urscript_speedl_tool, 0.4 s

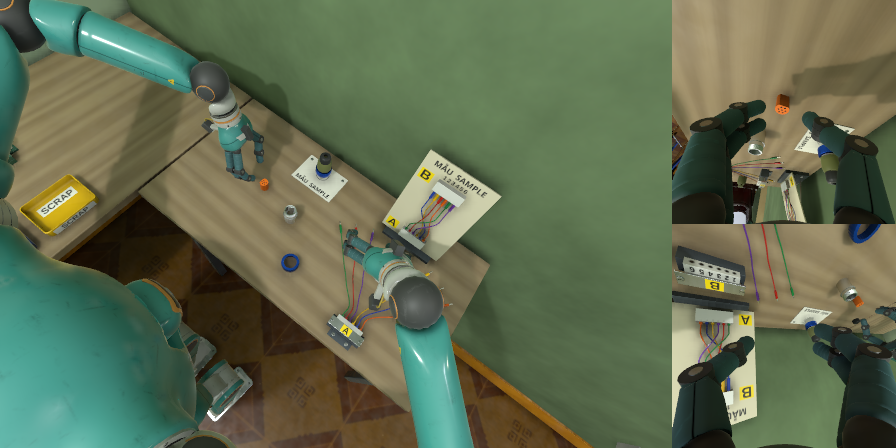R 153 629 240, -7 76 65, -98 -19 12, 66, tips 0 -42 145, 12 41 147, -12 41 147. L -117 719 465, 26 95 -15, 41 3 91, 40, tips 0 29 146, 12 -28 147, -12 -28 147. Camera 794, 11 91 40, 99 -12 0

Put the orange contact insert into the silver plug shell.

speedl(in_tool([0.000, 0.000, 0.000, 0.00, 0.00, 0.00]), a=5) # right
rq_move(121) # right
set_thumb([0.000, 0.000, 0.000]) # right
set_index([0.000, 0.000, 0.000]) # right
set_middle([0.000, 0.000, 0.000]) # right
speedl(in_tool([-0.011, 0.000, 0.014, -0.30, 0.48, -1.82]), a=5) # left
rq_move(174) # left
set_thumb([0.000, 0.000, 0.000]) # left
set_index([0.000, 0.000, 0.000]) # left
set_middle([0.000, 0.000, 0.000]) # left
